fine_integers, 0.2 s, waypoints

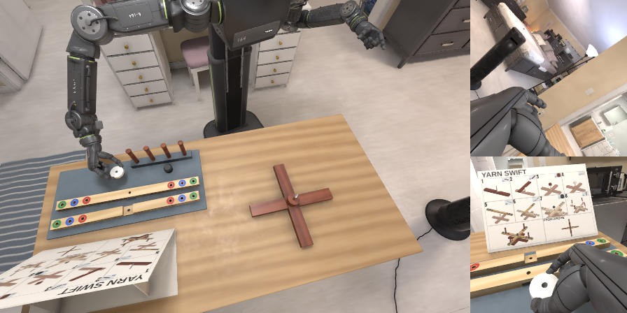R 325 -661 71, 51 49 -71, 70 -72 0, 24, tips 13 14 105, 12 64 105, 5 38 55, -8 35 49, -18 34 44. L 351 364 269, 67 -75 3, -74 -65 19, 61, tips 13 11 103, 13 -89 104, 5 -37 62, -8 -34 56, -18 -33 50. Base. Camera 799 -442 767, -43 23 -88, 45 89 1
32541,-66108,7138,-24690,-9982,-10229,2386,1337,1444,10454,1213,6422,10539,529,3759,5482,-808,3514,4855,-1823,3412,4422,35073,36445,26893,17039,-5727,16138,6069,1270,1062,10321,1268,-8883,10383,503,-3650,6245,-794,-3386,5567,-1767,-3260,5020,0,0,0

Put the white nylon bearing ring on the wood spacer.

34305,-64495,9812,-24686,-9996,-10220,869,1343,2126,10359,1254,5740,10448,530,3762,5544,-815,3515,4855,-1801,3409,4436,35062,36461,26889,17031,-5719,16139,6044,1263,1029,10332,1256,-8903,10418,486,-3694,6240,-795,-3390,5548,-1834,-3235,5034,-1,-1,0
